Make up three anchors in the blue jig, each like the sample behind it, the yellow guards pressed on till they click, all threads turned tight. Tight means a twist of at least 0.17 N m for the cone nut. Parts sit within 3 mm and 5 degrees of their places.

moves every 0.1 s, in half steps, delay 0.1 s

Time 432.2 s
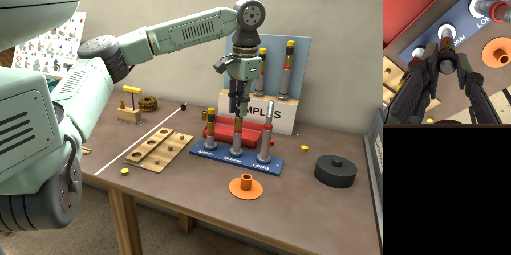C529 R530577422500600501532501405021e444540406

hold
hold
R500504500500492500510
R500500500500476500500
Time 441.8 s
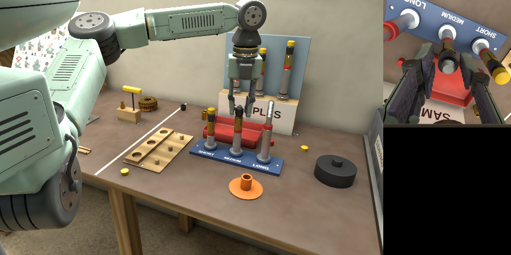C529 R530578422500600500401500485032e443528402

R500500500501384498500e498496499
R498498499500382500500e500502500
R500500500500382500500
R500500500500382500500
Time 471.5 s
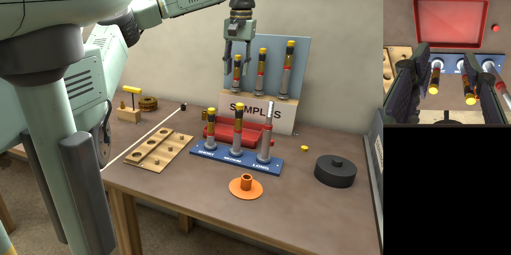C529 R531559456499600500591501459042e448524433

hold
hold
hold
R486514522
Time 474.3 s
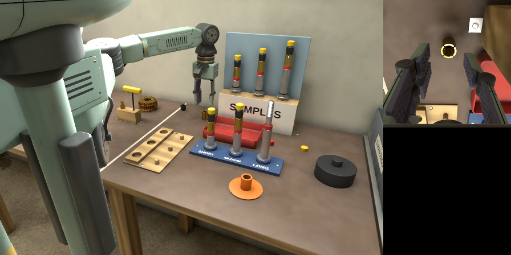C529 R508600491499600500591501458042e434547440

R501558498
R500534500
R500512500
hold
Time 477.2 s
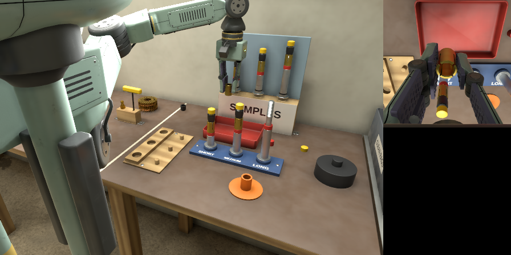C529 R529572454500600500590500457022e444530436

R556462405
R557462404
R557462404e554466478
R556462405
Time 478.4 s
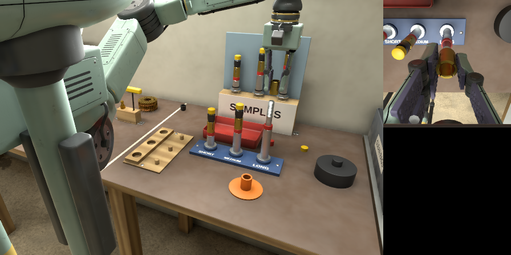C529 R551558417500600500590500457022e464519428

R489514482
R489522480
R493526486
R497534495
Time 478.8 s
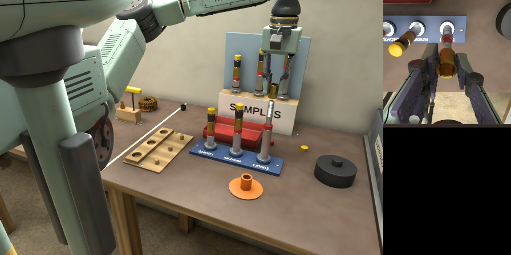C529 R549561414500600500590500457022e462520429

R498546499
R500558500
R502566501
R500560500
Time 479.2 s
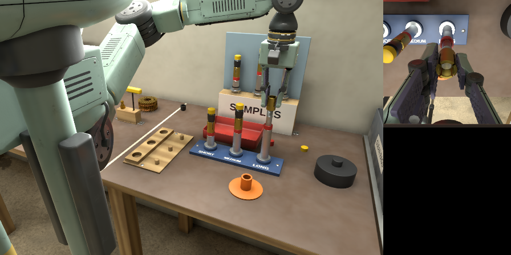C529 R549571413500600500590500457022e462525431

R499548502
R500526500
hold
hold
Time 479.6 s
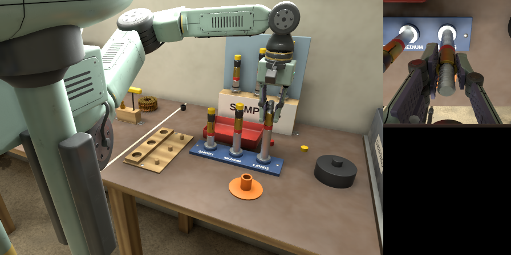C529 R549579414500600500590500457022e461528433

hold
R500502500500500500520
hold
hold
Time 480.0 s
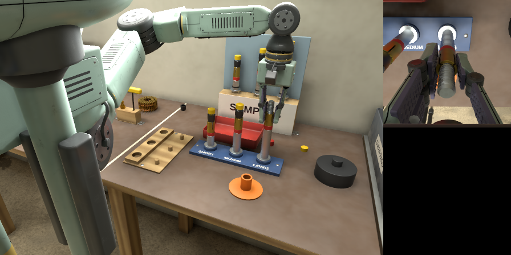C529 R549579413500600500590500457028e461528433

hold
hold
hold
R508494515
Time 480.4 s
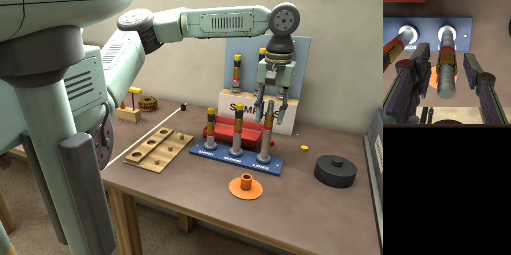C529 R549579413500600500590500457042e461528433

R520486541
R519482567500492500500
R506484582500476500500
R482492591501460498500
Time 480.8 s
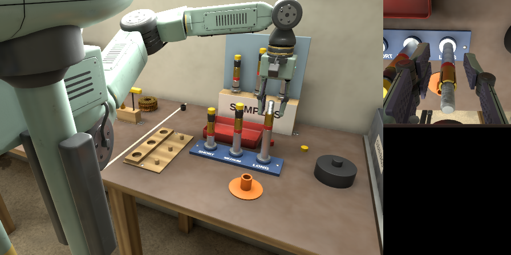C529 R552577423500600500592500461042e463528432

R454502595501450498500
R436510593500444500500e437492509
R427512593500438500500
R429512592502434501500
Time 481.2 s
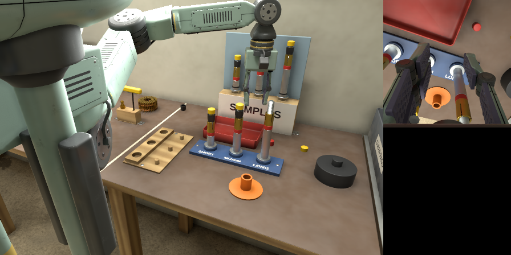C529 R541578444500600499600500502042e451527434

R430514587502434501500
R430514587500436500500
R428512589500436500500
R428514589502436501500
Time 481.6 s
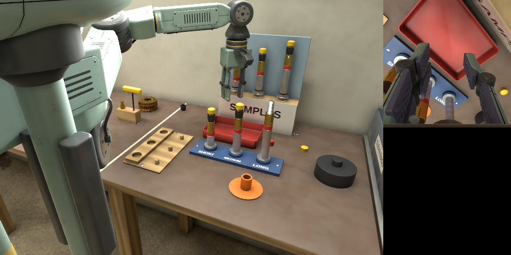C529 R526580462500600499589500546042e441528435

R428518589502434501500
R428520589502434501500
R431524589500434500500
R433530587501436498500
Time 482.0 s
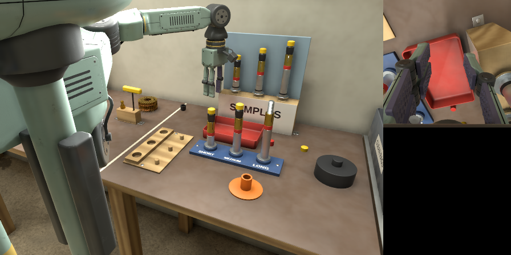C529 R511584481500600499558501582042e434529435

R432536584503436500500
R432538584502438501500
R431540586502442501500
R436544583500446500500
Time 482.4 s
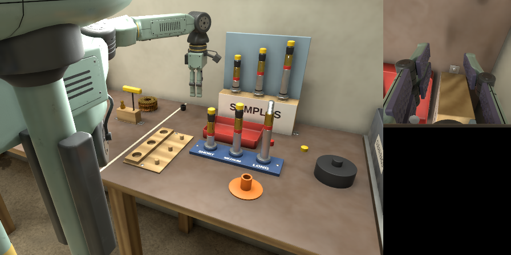C529 R498592498500600499518500598042e432534437

R436548580502444501500
R447546568502446501500
R460540550502454501500
R479526527503470500500
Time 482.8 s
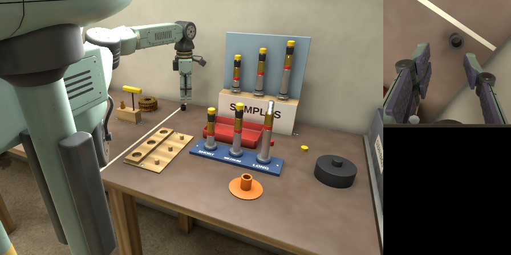C529 R486601512500600499480501598042e434541439

R494510510503486500500
hold
hold
hold
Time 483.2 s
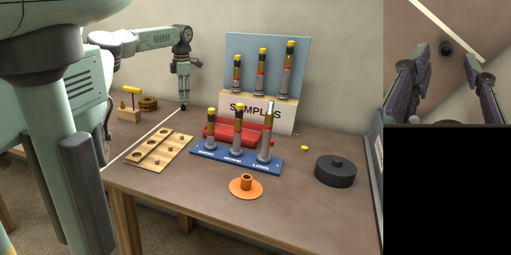C529 R485602514500600500474500597042e434542439

R503526500
R503550500
R503560500
R501548498
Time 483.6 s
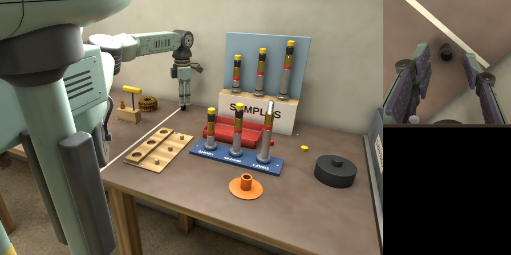C529 R486610514500600500474500597042e434545440

R501526498
R500508500
hold
hold
R500500500500500500460
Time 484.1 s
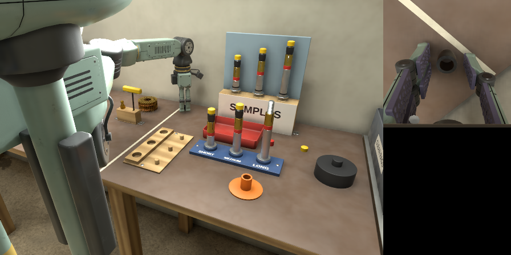C529 R486614513500600500474500597042e433547440

R500500500500500500460
R500500500500500500460
R500500500500500500462
hold
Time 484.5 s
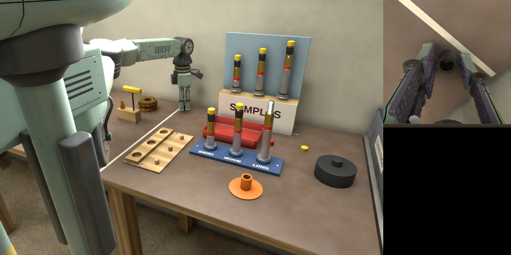C529 R486614513500600500474500597023e433547440

hold
hold
hold
R501484498
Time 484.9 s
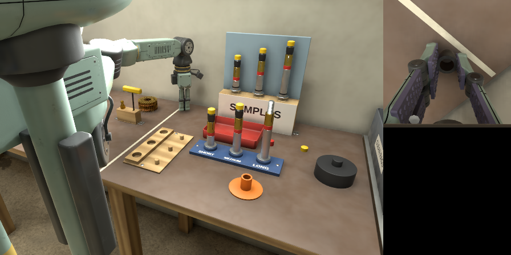C529 R486614513500600500474500597022e433547440

R503454497
R510430485500490500500
R519422469499470502500
R530430450499452502500e493442483
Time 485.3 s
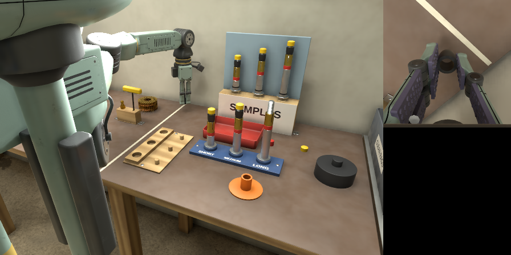C529 R488602510500600500466500594021e433540438

R542440433500444500500e489436480
R549452418500444500500e483454483
R556458411498448499500e484474488
R556462411497448500500e488492495
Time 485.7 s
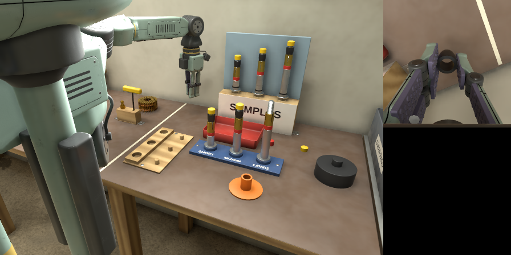C529 R498591495500600501433499574021e430531435

R556462411497444500500e496498499
R559462408498440499500e501494498
R557464409500440500500e506496500
R559462408500440500500e514494499
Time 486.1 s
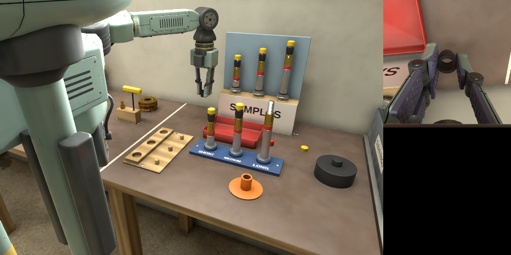C529 R509584476500600501409500542021e429529434

R559462408498438499500e521486497
R559462408497438500500e527492499
R557460409499438502500e534484498
R557464409500440500500e538486499
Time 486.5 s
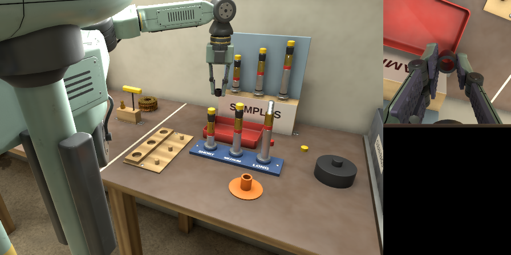C529 R521576458500600500400500501021e435527434

R557462409500440500500e541484496
R557464409498440499500e545482494
R557462409498440499500e552488495
R557462407500442500500e556488493
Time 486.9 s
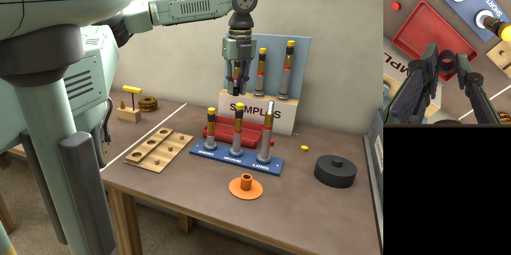C529 R532568439500600500408500460021e444523433

R557462409500446500500e565498495
R557464409500446500500e566488488
R555470412498446499500
R547476424500450500500
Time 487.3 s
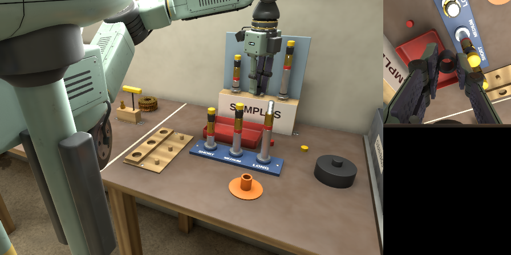C529 R544561421500600500430500429021e456520430

R532484448500458500500
R519494472498472499500
R508500491498486499500
hold
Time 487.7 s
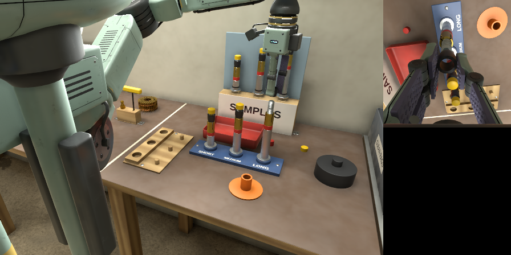C529 R548559413500600500447500415021e461516427

hold
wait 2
R499512502
R499526502
R499536502
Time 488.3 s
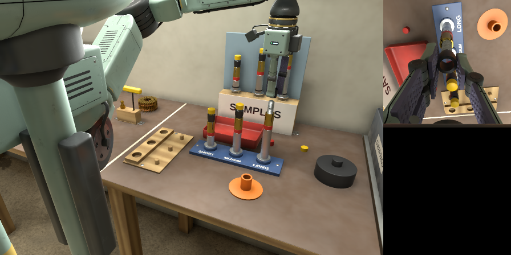C529 R548562413500600500447500415021e461517427

R500538500
R498536499
R500530500
R500520500
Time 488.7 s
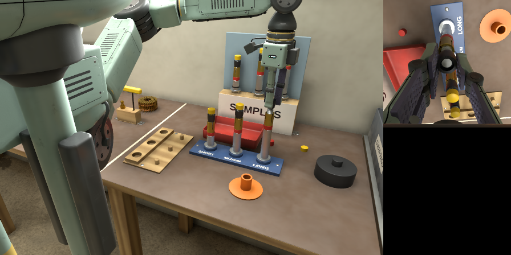C529 R548569413500600500447500415021e460519429

hold
hold
R500502500
R500502500500502500500
R500502500500510500500
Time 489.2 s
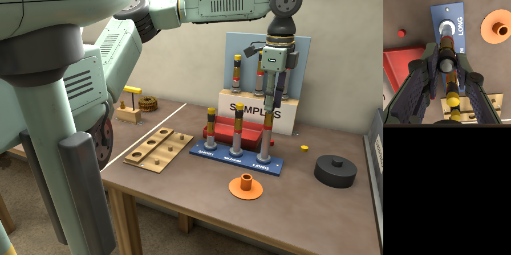C529 R548570413500600500447500415021e460520429

R500502500500524500500
R500502500500562500500
R500502500499600502500e508540518
R500502500499622502500
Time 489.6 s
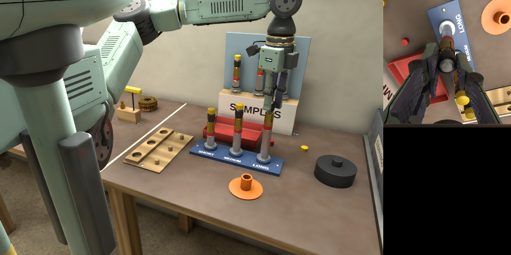C529 R548570413500600500418500443021e461524431

R500504500499626502500
R498504499499628502500
R498504499499628502500
R500506500499626502500
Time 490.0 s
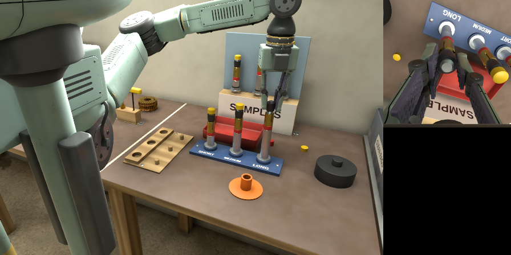C529 R548570413500600500404500528021e463531434

R500506500499626502500e505514504
R499506502499626502500
R497506500499626502500e497498500
R498508499499626502500
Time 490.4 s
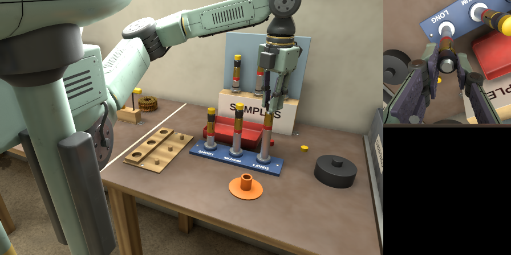C529 R548570413500600500459500591021e464533434

R498508499500628500500e496494499
R500508500499628502500e498498499
R499508502499628502500e502506501
R499508502499628502500e502504501
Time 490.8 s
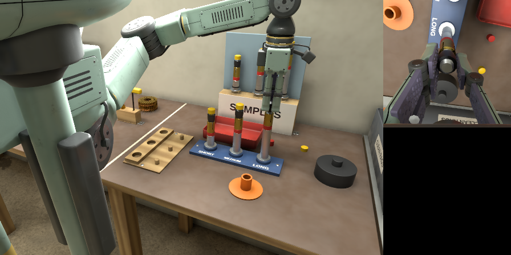C529 R548570413500600500545500589021e464533434

R500508500499628502500e502506501
R500508500499626502500e500500500
R500506500499628502500e500500500
R499506502499626502500
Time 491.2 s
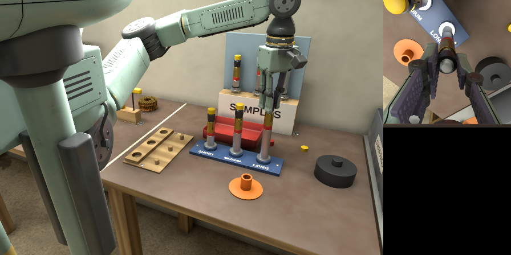C529 R549570413501600500598499521021e464533434

R497506500499628502500e500500500
R499506502500630503500
R499506502502626501500e498494499
R500506500502628501500e500500500
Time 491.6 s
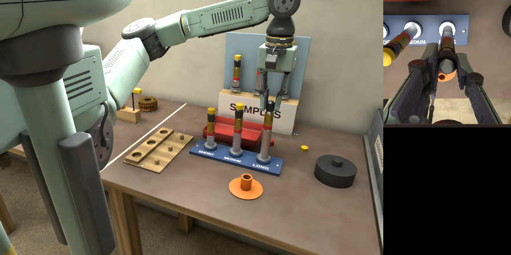C529 R548570413501600500578499437021e464534434

R499506502499626502500
R499506502499628502500e507516504
R499506502499620502500e500500500
R500506500502580501500
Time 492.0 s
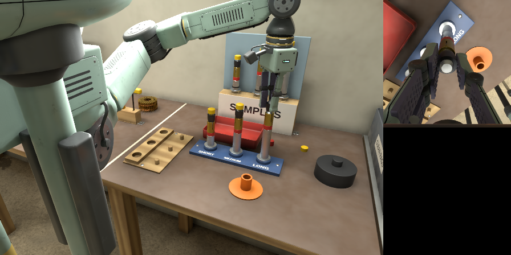C529 R548570413500600500503500400021e464534435

hold
hold
hold
R499502502500492500511
R499500502500478500500
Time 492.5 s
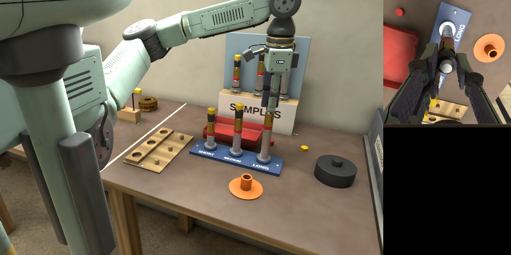C529 R548570413500600500489500401021e464534435

R499500502500440500500
R500498500500406500500
R500498500500386500500
R500500500500384500500
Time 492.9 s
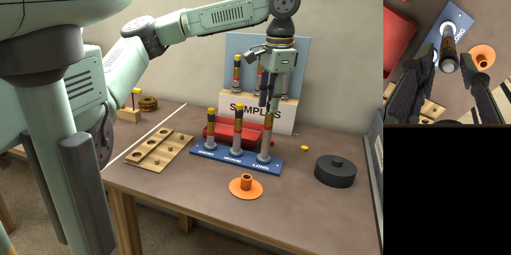C529 R548570413500600500537500407032e463530433

R500500500500382500500
R500500500500382500500
R500498500500382500500e497486495
R500498500500382500500e498496499
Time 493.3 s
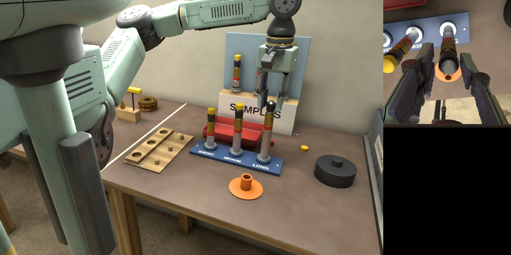C529 R548570413500600500594500465032e461524431

R500500500500384500500e502504501
R500500500500382500500e500500500
R500500500500382500500e500506503
R500500500500382500500
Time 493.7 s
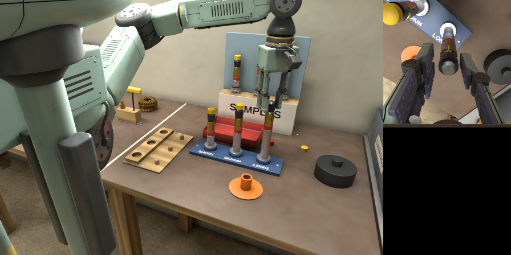C529 R548570413500600500590500544032e461525431

R500502500500382500500e500502500
R500500500502380501500e498498499
R500500500502382501500e503508503
R501500498503382500500e501496498
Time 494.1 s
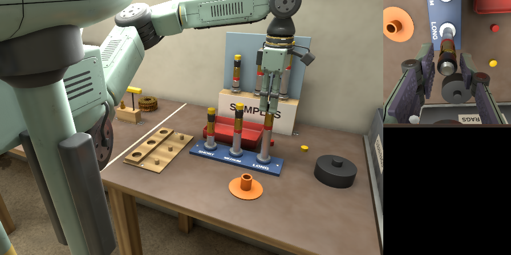C529 R548570413500600500528500596032e461524431

R501500498501380498500e500506503
R500500500500380500500e497498500
R499500502500384500500e500500500
R500500500500382500500e498496499
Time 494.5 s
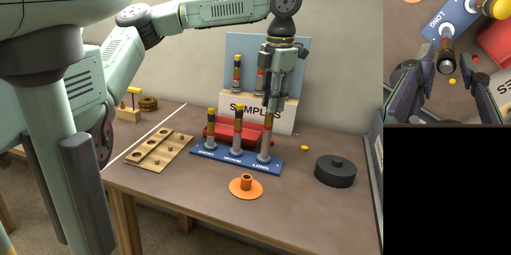C529 R548570413500600500448500585032e461524431

R500500500500382500500e499504502
R500500500500380500500e500500500
R500500500500384500500e502504501
R500500500502382501500e500500500
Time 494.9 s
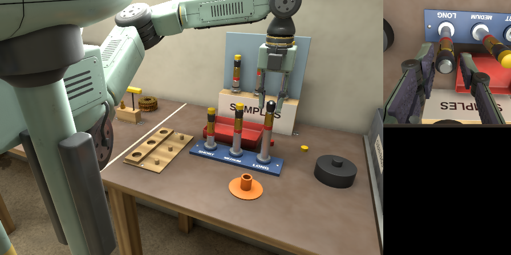C529 R548570413500600500402500519032e461524431

R500500500502382501500e500494497
R500500500500380500500e500498500
R500500500500380500500
R500502500500390500500e495478490
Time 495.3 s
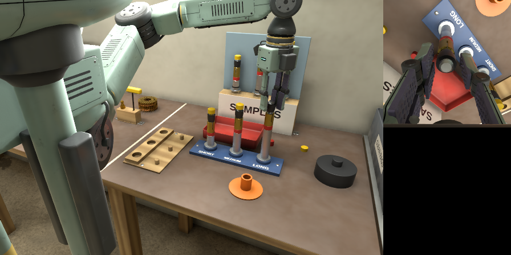C529 R548570413500600500420500439032e461523431

R500500500502430501500
R500500500500472500500
hold
hold
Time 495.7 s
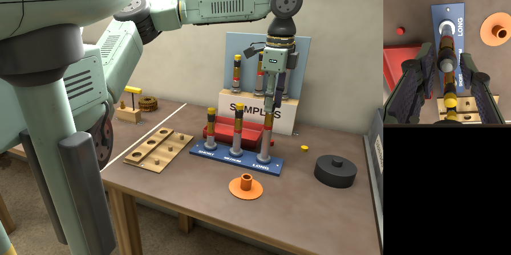C529 R548570413500600500452500412032e460521430

R500500500500510500468
R500500500500524500500
R500500500500564500500
R500500500500602500500
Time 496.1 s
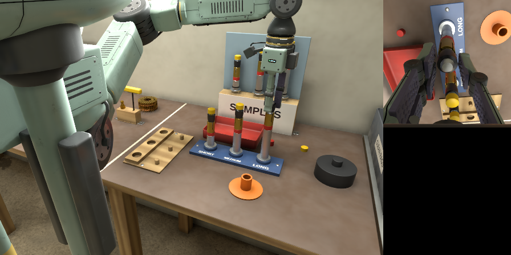C529 R548570413500600500442500418023e461522431

R501500498500624500500e511544518
R500502500500624500500
R498502499500626500500
R498504499499628502500
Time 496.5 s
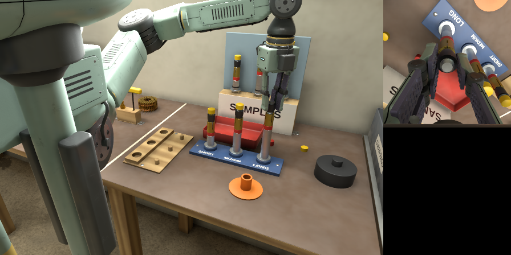C529 R548570413500600500401500489022e463530434

R498504499499628502500e506518505
R500504500499628502500e503510503
R500506500499626502500
R500506500499626502500e500502500
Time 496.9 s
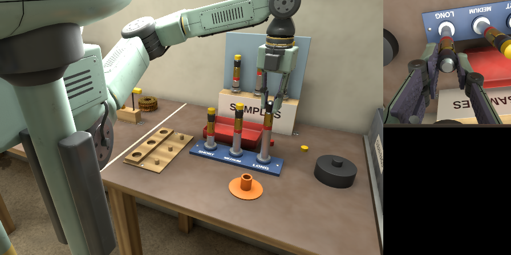C529 R548570413501600500429500571022e464534435

R499508502499630502500
R499508502499628502500e496494499
R500508500499628502500e499504502
R500508500499626502500e498496499
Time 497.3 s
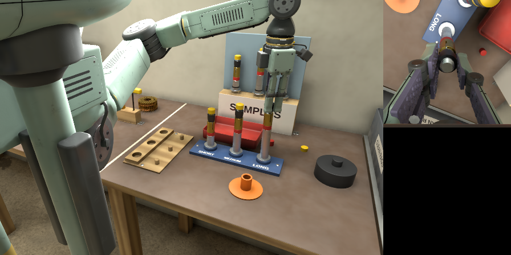C529 R548570413500600500511500599022e464533434

R500508500499630502500e497500500
R499508502499628502500e500510503
R499508502499626502500e499502502
R499508502499626502500e502506501
